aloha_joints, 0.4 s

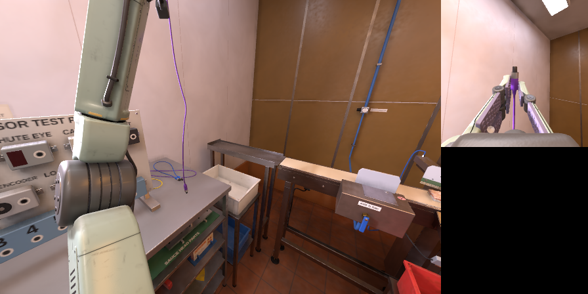R joints -17 120 21 69 -30 -65 -25, 757 -89 1646, 90 -21 39, -25 -97 5, 13. Torso joints 581. Base. Head -22 19. Camera 242 -36 1353, 87 -36 -33, -38 -92 0
[-0.295, 2.094, 0.361, 1.201, -0.522, -1.139, -0.440, 0.11, 0.581, 0.000, 0.000, 0.000, -0.391, 0.338]

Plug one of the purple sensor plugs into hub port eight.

[-0.394, 2.123, 0.194, 1.345, -0.649, -1.387, -0.486, 0.00, 0.581, 0.000, 0.000, 0.000, -0.391, 0.338]
